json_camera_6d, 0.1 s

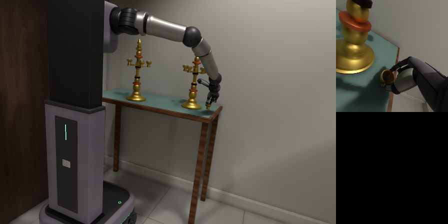R 249 -49 1368, -31 87 39, 59 -15 79, 20, tips 14 17 104, 14 61 105, 6 38 53, -9 36 47. Base. Camera 1089, 10 -96 -25
{"arm": {"position": [0.249, -0.049, 1.368], "rotation": [-0.745, -0.477, 0.467, 0.591, -0.147, 0.793], "gripper": 0.020, "thumb": [0.014, 0.017, 0.104], "index": [0.014, 0.061, 0.105], "middle": [0.006, 0.038, 0.053], "ring": [-0.009, 0.036, 0.047]}, "base": [0.000, 0.000, 0.000]}

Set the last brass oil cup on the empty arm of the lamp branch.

{"arm": {"position": [0.227, -0.046, 1.368], "rotation": [-0.613, -0.509, 0.604, 0.739, -0.097, 0.667], "gripper": 0.005, "thumb": [0.016, 0.033, 0.100], "index": [0.015, 0.044, 0.101], "middle": [0.006, 0.037, 0.053], "ring": [-0.009, 0.037, 0.047]}, "base": [0.000, 0.000, 0.000]}
